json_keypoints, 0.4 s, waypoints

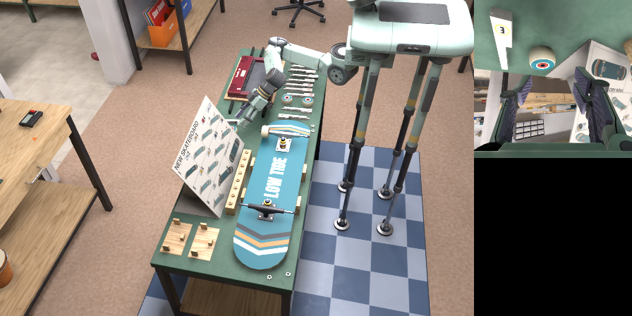R 648 309 86, 59 40 -70, -49 87 9, 64. Base. Camera 243 1694 1346, 21 -66 -72, -97 -23 -7
{"arm": {"points": [577.4, 260.9, 170.0, 668.4, 273.1, 82.1, 627.6, 345.8, 89.8]}, "base": [0.0, 0.0, 0.000]}

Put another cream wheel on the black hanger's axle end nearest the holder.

{"arm": {"points": [574.1, 250.8, 148.8, 680.1, 263.4, 79.9, 638.7, 336.1, 80.3]}, "base": [0.0, 0.1, 0.000]}
